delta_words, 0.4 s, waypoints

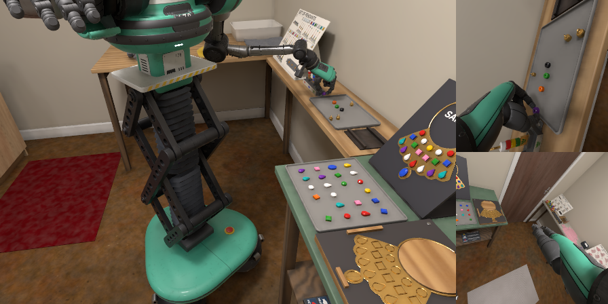R -226 71 418, 0 100 0, 70 0 -72, 30, tips 55 104 74, 27 143 97, 5 153 102, -18 145 97, -40 123 85. L 383 491 1186, 16 90 40, -92 -1 39, 4, tips 15 -34 124, 16 -61 125, 7 -44 70, -10 -41 62, -21 -40 56. Base. Camera 1334, -2 55 84, 100 4 0

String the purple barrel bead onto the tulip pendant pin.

R right 0 close 1i500500500m500500499r500500500l500500500 L left 1 up 65 away 30 cw 20 close 4t500496499i500504499m500500501r500500499l500500500 B500500500
